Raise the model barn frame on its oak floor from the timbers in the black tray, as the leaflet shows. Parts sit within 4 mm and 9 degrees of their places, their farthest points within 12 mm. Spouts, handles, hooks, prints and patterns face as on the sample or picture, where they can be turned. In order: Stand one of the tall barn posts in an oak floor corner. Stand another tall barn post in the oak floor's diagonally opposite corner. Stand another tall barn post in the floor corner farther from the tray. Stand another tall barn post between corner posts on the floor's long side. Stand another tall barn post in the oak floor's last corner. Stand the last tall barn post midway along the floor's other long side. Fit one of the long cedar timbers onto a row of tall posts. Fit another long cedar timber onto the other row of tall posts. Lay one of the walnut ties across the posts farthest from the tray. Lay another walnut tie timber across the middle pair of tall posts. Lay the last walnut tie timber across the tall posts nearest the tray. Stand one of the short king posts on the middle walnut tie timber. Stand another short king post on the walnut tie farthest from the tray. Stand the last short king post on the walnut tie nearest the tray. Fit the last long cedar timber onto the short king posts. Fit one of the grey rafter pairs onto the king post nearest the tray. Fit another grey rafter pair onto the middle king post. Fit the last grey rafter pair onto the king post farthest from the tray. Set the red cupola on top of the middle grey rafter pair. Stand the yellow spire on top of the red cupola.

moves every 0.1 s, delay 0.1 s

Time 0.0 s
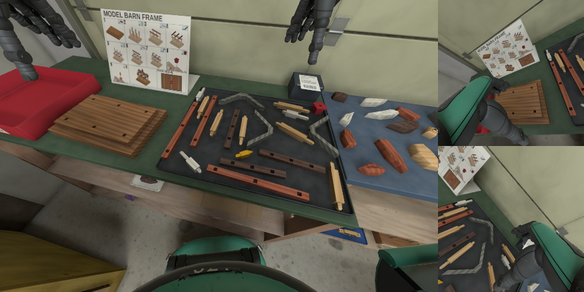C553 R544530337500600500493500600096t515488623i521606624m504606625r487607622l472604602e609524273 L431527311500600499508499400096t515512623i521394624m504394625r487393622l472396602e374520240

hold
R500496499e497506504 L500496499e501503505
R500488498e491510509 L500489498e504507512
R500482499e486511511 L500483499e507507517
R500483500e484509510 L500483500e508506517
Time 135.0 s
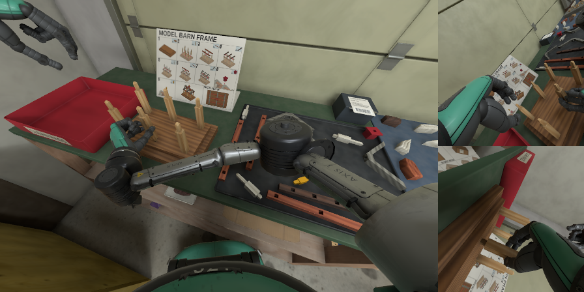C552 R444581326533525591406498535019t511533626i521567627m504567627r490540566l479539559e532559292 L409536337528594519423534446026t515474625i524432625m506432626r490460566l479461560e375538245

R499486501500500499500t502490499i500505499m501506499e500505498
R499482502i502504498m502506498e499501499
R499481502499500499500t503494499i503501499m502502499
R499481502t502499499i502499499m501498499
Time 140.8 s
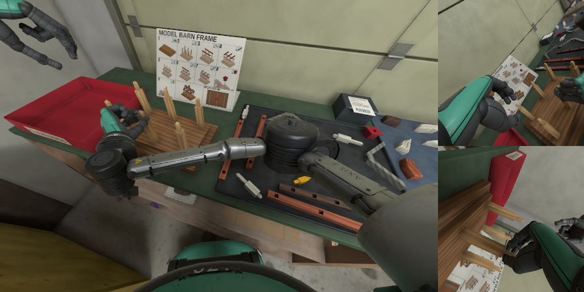C552 R444569327529525592405497531006t517536625i521556627m504556626r490540566l479539559e535559293 L409536337528594519423534446026t515474625i524432625m506432626r490460566l479461560e375538245

Rt500501500i500499500m500499500
Rt500499500i500501500m500501500
Rt500498500i500502500m500502500
Rt500498500i500503500m500502500
Rt500497500i500503500m500503500
Rt499493500i500507499m500507500
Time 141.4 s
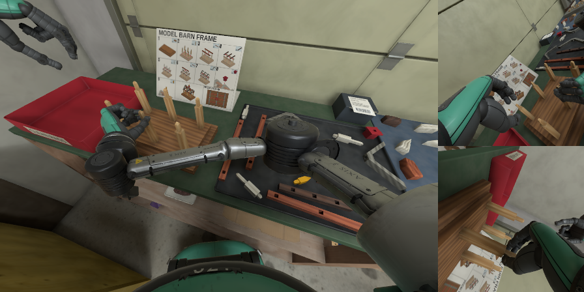C552 R444570327529525592405497531010t517533625i520558627m503559626r490540566l479539559e535559293 L409536337528594519423534446026t515474625i524432625m506432626r490460566l479461560e375538245

R500503500t499493499i502515499m501508499
Rt498495500i504514499m502506500
Rt499498500i504507499m502503500
Ri502498500
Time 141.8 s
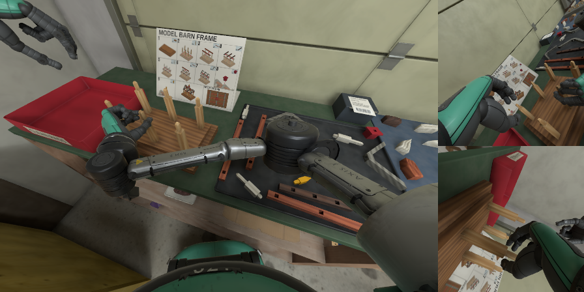C552 R444570327529525592405497531028t516527625i522572625m505567626r490540566l479539559e535559293 L409536337528594519423534446026t515474625i524432625m506432626r490460566l479461560e375538245

hold
Ri500496500
Rm501500500
hold
hold
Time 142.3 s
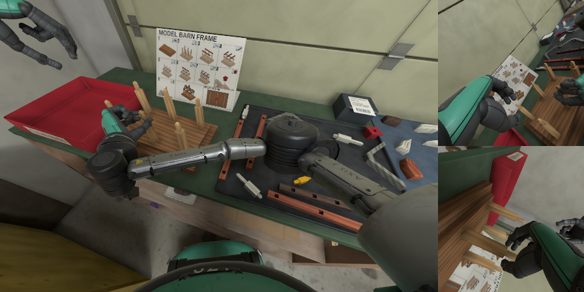C552 R444570327529525592405497531026t516526625i524567625m506567626r490540566l479539559e535559293 L409536337528594519423534446026t515474625i524432625m506432626r490460566l479461560e375538245

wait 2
R500497498
R498493494
R498485491499500501500
R500476489497501503500
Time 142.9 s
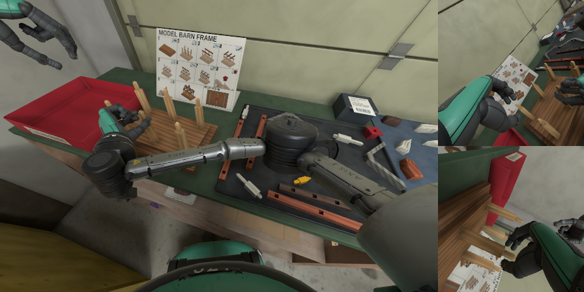C552 R443569325529525592405497531026t516526625i524567625m507567626r490540566l479539559e534559293 L409536337528594519423534446026t515474625i524432625m506432626r490460566l479461560e375538245

R506468492494501508500e502487505
R514465498489502515500e513479511
R520468504484502520500e522482512
R523477507482503521500e526498506
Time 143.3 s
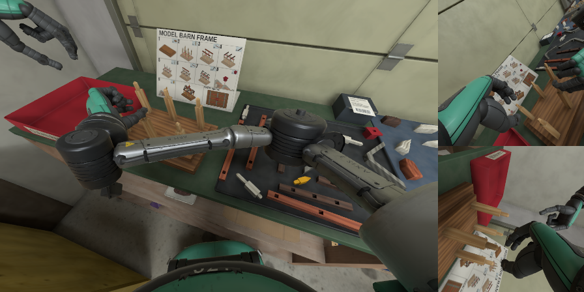C552 R447557323526540588407487533026t516526625i524567625m507567626r490540566l479539559e536554295 L409536337528594519423534446026t515474625i524432625m506432626r490460566l479461560e375538245

R523486507482503522500e526512500
R523492506482503522500
R523496506482503522500
R524497506482503521500
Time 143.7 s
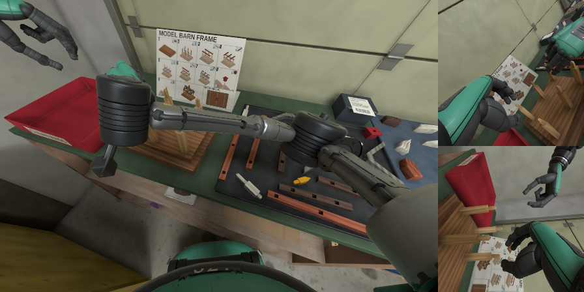C552 R455552325512567573415468542026t516526625i524567625m507567626r490540566l479539559e546557296 L409536337528594519423534446026t515474625i524432625m506432626r490460566l479461560e375539245

R524498505480502519500
R524498503478502517500
R522498499476501512500
R519499494474500505500e506501500
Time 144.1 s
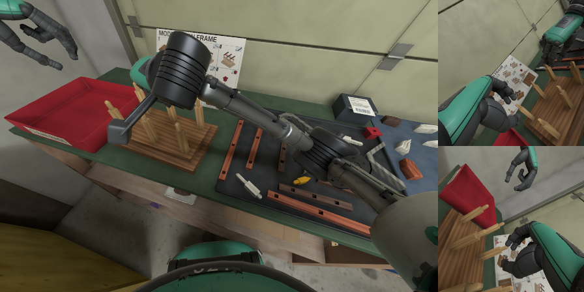C552 R464552326493586550426461555026t516526625i524567625m507567626r490540566l479539559e556565292 L409536337528594519423534446026t515474625i524432625m506432626r490460566l479461560e375539245

R516501490473497498500e505487507
R513506487473496493500e502484508
R510512487476495492500e500489505
R507518488481496493500e504493503
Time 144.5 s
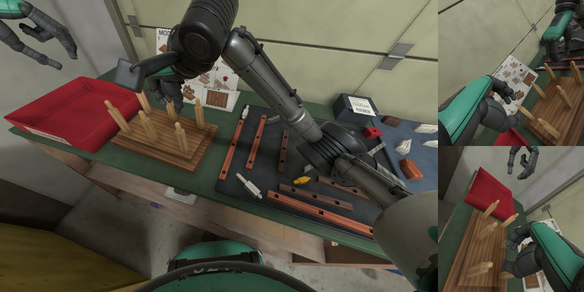C552 R471554320495599515423486563026t516526625i524567625m507567626r490540566l479539559e558563293 L409536337528594519423534446026t515474625i524432625m506432626r490460566l479461560e375539245

R505517492488497495500e507495502
R503509497494499498500e505497501
hold
hold
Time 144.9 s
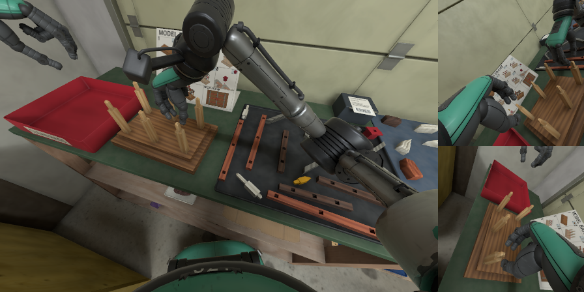C552 R473560317500600500421500561026t516526625i524567625m507567626r490540566l479539559e560561294 L409536337528594519423534446026t515474625i524432625m506432626r490460566l479461560e375538245

hold
hold
R500502500t499501499i500499500m500499499
R499505500
R499509500
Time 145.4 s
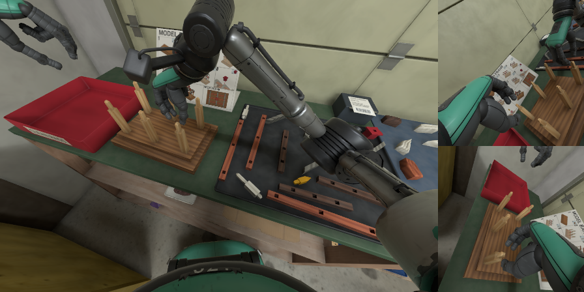C552 R473560317500600500421500561025t515527624i524567625m507567625r490540566l479539559e560561294 L409536337528594519423534446026t515474625i524432625m506432626r490460566l479461560e375538245

R500511500
R500512499
R500511499
R500509500501500500500
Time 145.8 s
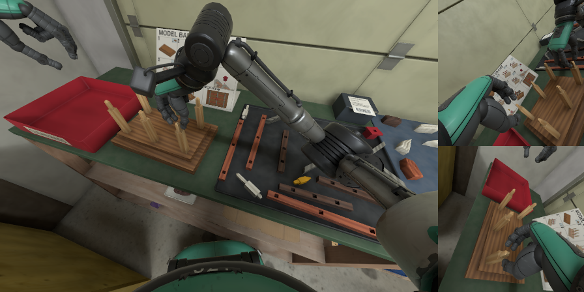C552 R472565317499600500421500561024t515527624i524566625m507566625r490540566l479539559e561563293 L409536337528594519423534446026t515474625i524432625m506432626r490460566l479461560e375538245

R500507500
R500504500
hold
hold
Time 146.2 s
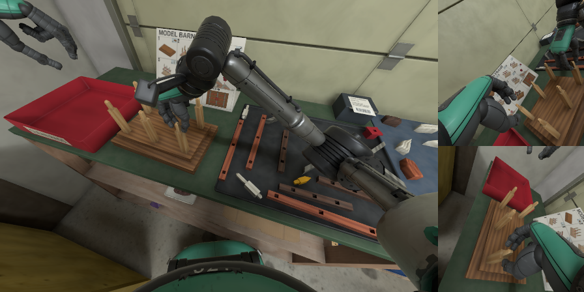C552 R472567317500600501421499561024t515527624i524566625m507566625r490540566l479539559e562565292 L409536337528594519423534446026t515474625i524432625m506432626r490460566l479461560e375538245

hold
hold
hold
R500499500
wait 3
Rt501510501i498495501m497505501
hold
Rt501510500i498495500
Ri499493499
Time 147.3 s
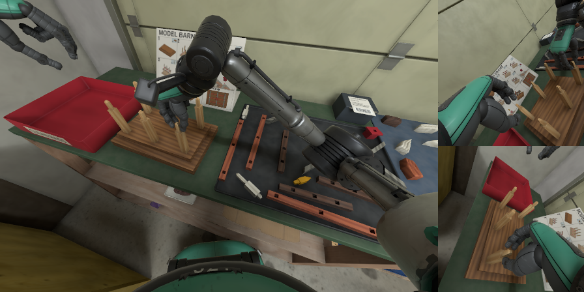C552 R472567317500600501421499561018t515534625i522563626m504570625r490540566l479539559e562565292 L409536337528594519423534446026t515474625i524432625m506432626r490460566l479461560e375538245

Rt500506499i499492499
Rt500508498i499493499
Rt500511497i499492498
Rt500513496i499490497
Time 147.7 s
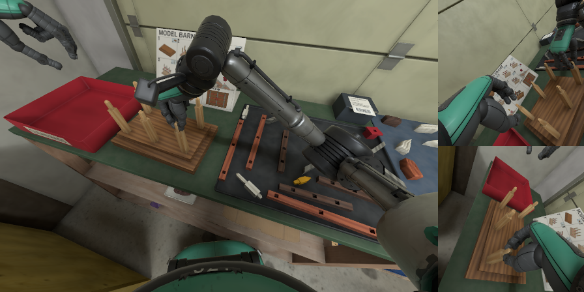C552 R472567317500600501421499561011t515538625i521558626m504571626r490540566l479539559e562565292 L409536337528594519423534446026t515474625i524432625m506432626r490460566l479461560e375538245

Rt501514495
Rt500513496
Rt500511496 L500500500
hold
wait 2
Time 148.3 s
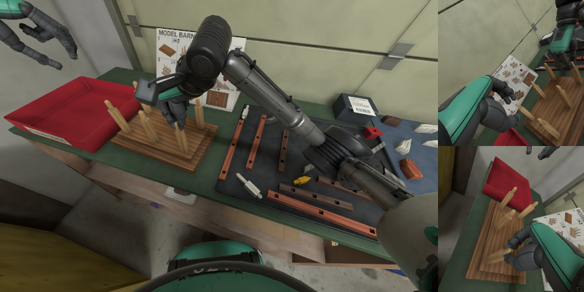C552 R472567317499600501421499561010t514540624i521559627m504571626r490540566l479539559e562565292 L409536337528594519423534446026t515474625i524432625m506432626r490460566l479461560e375538245

R500501501
R499501503
R499502503
R499502503
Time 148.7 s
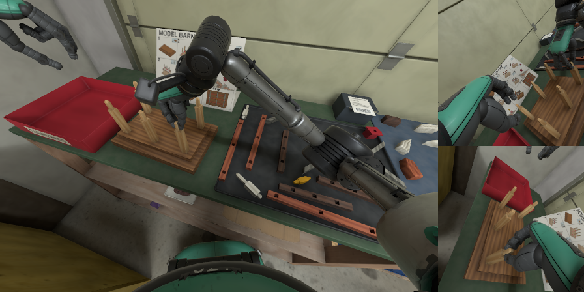C552 R472567318499600501421499561010t513540624i521559626m504571626r490540566l479539559e562565292 L409536337528594519423534446026t515474625i524432625m506432626r490460566l479461560e375539245

R500503502499499499500
hold
hold
R501502500500500500500
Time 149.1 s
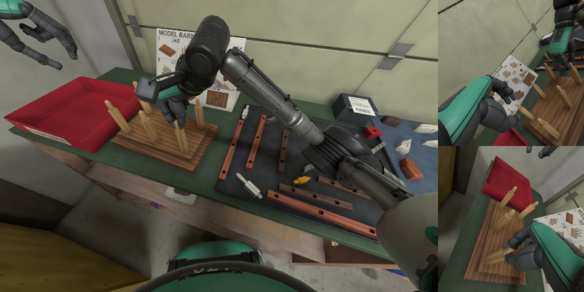C552 R472567318500600500420500561010t513540624i521559626m504571626r490540566l479539559e562564292 L409536337528594519423534446026t515474625i524432625m506432626r490460566l479461560e375538245

R502502499
R503502498
R503502498
hold
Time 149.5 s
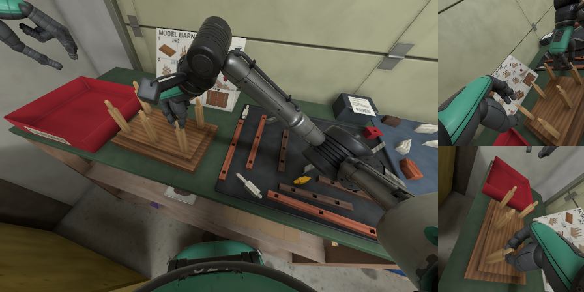C552 R473567318500600500421499561009t512541624i521559627m504571626r490540566l479539559e562565292 L409536337528594519423534446026t515474625i524432625m506432626r490460566l479461560e375538245

R502501499
hold
hold
Rt500499501i499492498
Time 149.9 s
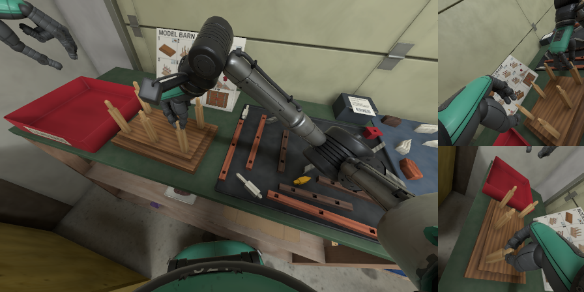C552 R473567318500600500421499561009t512541624i521559627m504571626r490540566l479539559e563565292 L409536337528594519423534446026t515474625i524432625m506432626r490460566l479461560e375538245

Rt500499500i500497499
Ri500501500
Rt501501499i500503500m500502500
Rt501500499i500503500m500503500
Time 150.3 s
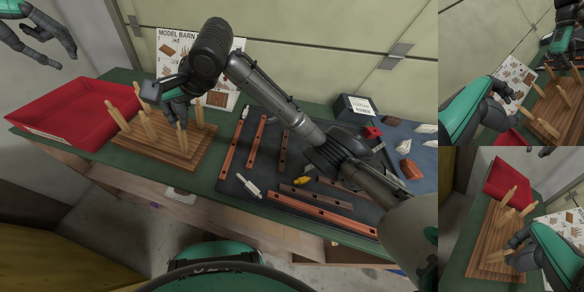C552 R473568318500600500421500561012t512538624i521559627m504571626r490540566l479539559e563565292 L409536337528594519423534446026t515474625i524432625m506432626r490460566l479461560e375538245

Rt501499500i499503500m500504500
Rt501493500i500507500m500506500
Rt502487500i501510499m501507499
Rt502488500i502507499m502504499
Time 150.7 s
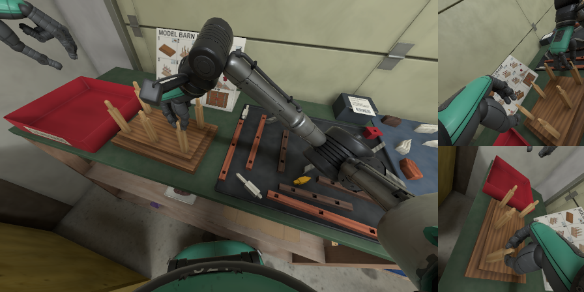C552 R473568318500600500420500561021t513535624i520565626m504577626r490540566l479539559e563565292 L409536337528594519423534446026t515474625i524432625m506432626r490460566l479461560e375538245

Ri502503499m502500500
Ri502500500m502497501
Rm501495500
Rm500495500
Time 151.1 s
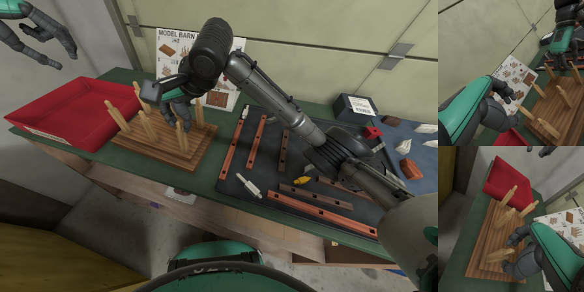C552 R473568318500600500420500561034t514525624i523570626m506577626r490540566l479539559e563565292 L409536337528594519423534446026t515474625i524432625m506432626r490460566l479461560e375538245

R500500500m500495500
Rm500496500
Rm500496500
R500499500
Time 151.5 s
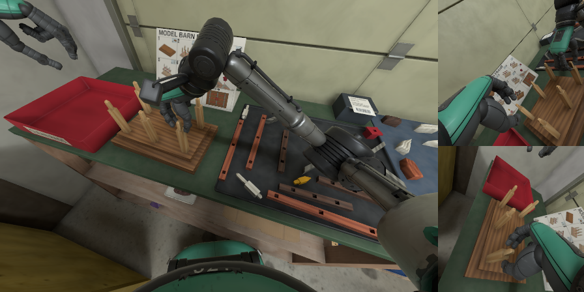C552 R473568318500600500420500561031t514525624i523569626m506572625r490540566l479539559e563565292 L409536337528594519423534446026t515474625i524432625m506432626r490460566l479461560e375538245

R502494502
R503487505
R498478509
R489473511
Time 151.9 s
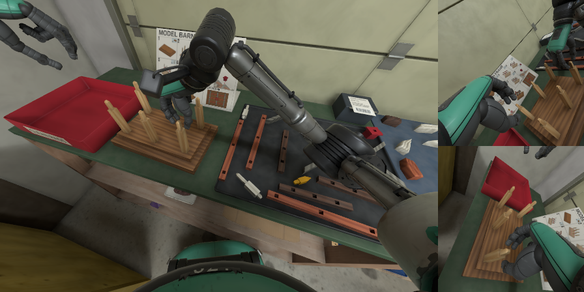C552 R474565319500600500420500561030t514525624i523569626m506570625r490540566l479539559e563564293 L409536337528594519423534446026t515474625i524432625m506432626r490460566l479461560e375538245

R472474512e478466515
R456480513e473456516
R446489514e464461511
R446497514501501500500
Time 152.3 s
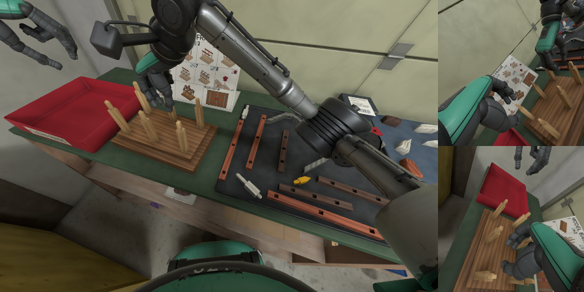C552 R461555325500600500420500561030t514525624i523569626m506570625r490540566l479539559e554551298 L409536337528594519423534446026t515474625i524432625m506432626r490460566l479461560e375538245

R457508511
R472514507
R487512503
hold
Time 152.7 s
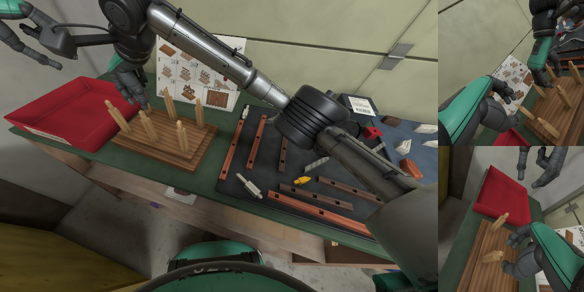C552 R445558329501600500421501561030t514525624i523569626m506570625r490540566l479539559e540545298 L409536337528594519423534446026t515474625i524432625m506432626r490460566l479461560e375538245

hold
hold
R500503500t501501501i500497500m500497500
R500506500t501502500m500498500
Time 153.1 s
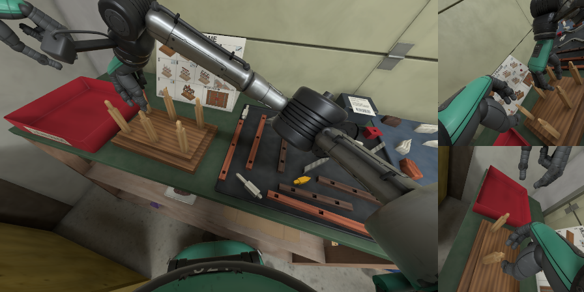C552 R445559329500600501421500561030t514525624i523569626m506569625r490540566l479539559e540546298 L409536337528594519423534446026t515474625i524432625m506432626r490460566l479461560e375538245

R500509500t501511498i500493498m500494498r500500498l500500499
R500511500500500501500t500502500i500498500m500499500r500501500l500500501
R500513500i500501500r500500501
R500513500r500500501l500500501
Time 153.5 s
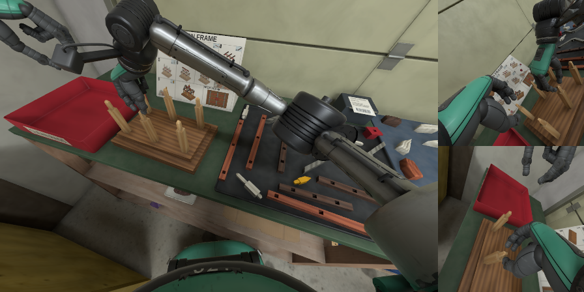C552 R445563329500600501421499561020t515530624i524564625m506565625r490540565l479539559e540548298 L409536337528594519423534446026t515474625i524432625m506432626r490460566l479461560e375538245

R500510499i500501500
R500507499
hold
R500501500
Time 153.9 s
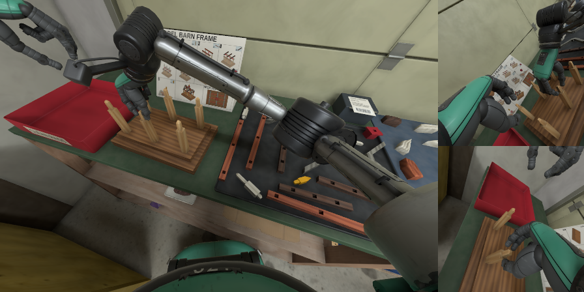C552 R445567329500600501421499561024t515528624i524566625m506566625r490540566l479539560e541550297 L409536337528594519423534446026t515474625i524432625m506432626r490460566l479461560e375538245

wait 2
Rt501511500i498495500m498505500
hold
Rt501510500i498495500
Ri499494500
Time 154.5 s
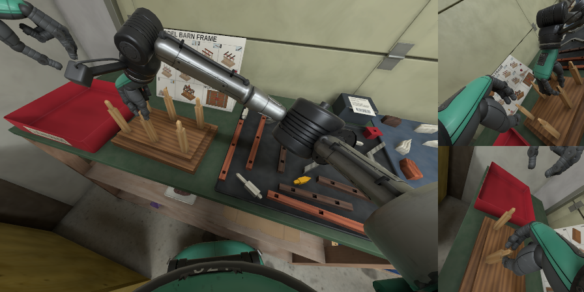C552 R445567329499600501421499561017t516535625i522563625m505570625r490540566l479539560e541551297 L409536337528594519423534446026t515474625i524432625m506432626r490460566l479461560e375538245

Rt500506499i500494500
Rt500508498i500494500
Rt500510497i500493499
Rt499510497i499491498
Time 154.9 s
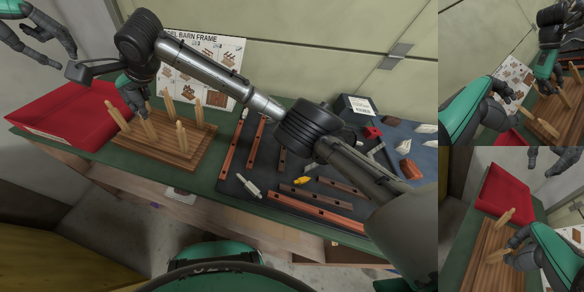C552 R445567329499600501421499561012t516538625i522559626m504571625r490540566l479539560e541551297 L409536337528594519423534446026t515474625i524432625m506432626r490460566l479461560e375538245

Rt499508497i499491497
Rt498506497
Rt498505497
hold
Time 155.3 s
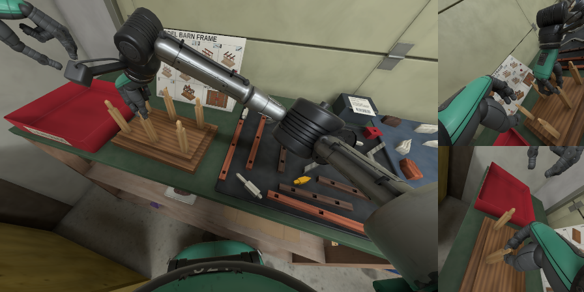C552 R445567329499600501421499561011t514539624i522558627m504571625r490540566l479539560e541551297 L409536337528594519423534446026t515474625i524432625m506432626r490460566l479461560e375538245

hold
R501500500
hold
R500501501500499500500
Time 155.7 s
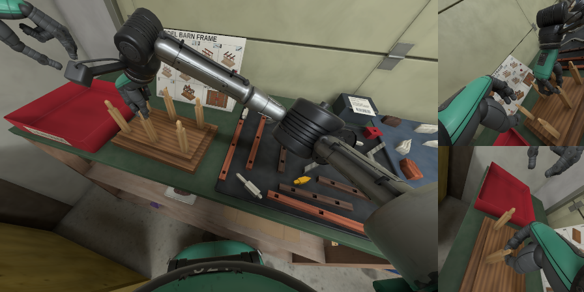C552 R445567329499600501421499561011t512538624i521557626m504571625r490540566l479539560e541551297 L409536337528594519423534446026t515474625i524432625m506432626r490460566l479461560e375538245

R499502501
R499502501
hold
hold
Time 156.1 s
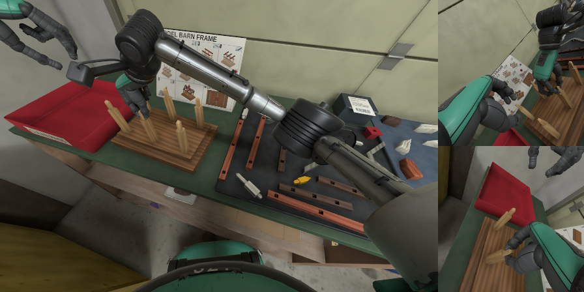C552 R444567329499600501420499561011t511538624i521556626m504571625r490540566l479539560e541551297 L409536337528594519423534446026t515474625i524432625m506432626r490460566l479461560e375539245

R500501500t500501500i500497499
R501500500t501500500i500501500
Rt500499500m500501500
Rt500498500i500502500m500502500
R501499499t500498500i499502500m500503500
Rt500497500i499503500m500504500
Rt502490500i500510500m501507500
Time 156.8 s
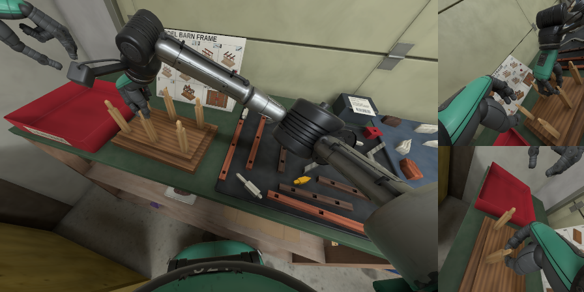C552 R445567329499600501420499561016t511535624i521559626m504574625r490540566l479539560e541551297 L409536337528594519423534446026t515474625i524432625m506432626r490460566l479461560e375538245

R500499500t503490500i502510499m501504500
R501494502m502501500
R504488505m501497500
R509480508t501498500i501501500m501496500
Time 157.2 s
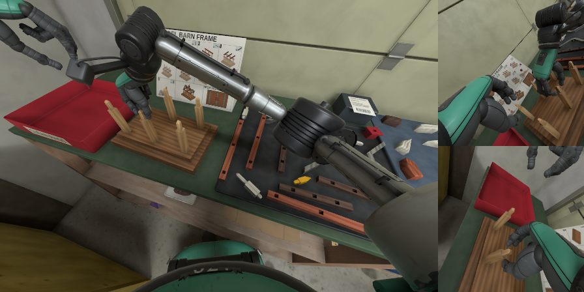C552 R445566330499600501420499561033t514526624i523569625m506578625r490540566l479539560e541550297 L409536337528594519423534446026t515474625i524432625m506432626r490460566l479461560e375538245

R517475511m500495500
R530475514m500495500
R542479517m500495500
R549484518
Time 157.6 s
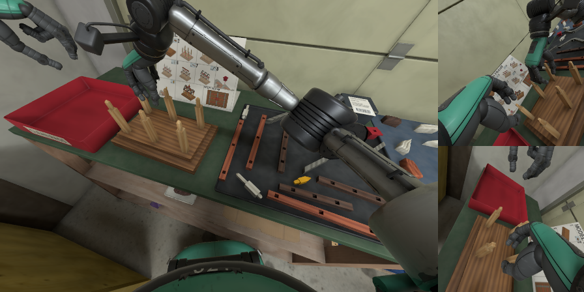C552 R454557334499600501421499561032t515524624i523570625m506572625r490540566l479539560e545547299 L409536337528594519423534446026t515474625i524432625m506432626r490460566l479461560e375538245

R551488519e537499500
R551497518e538502498
R548504518
R537513513
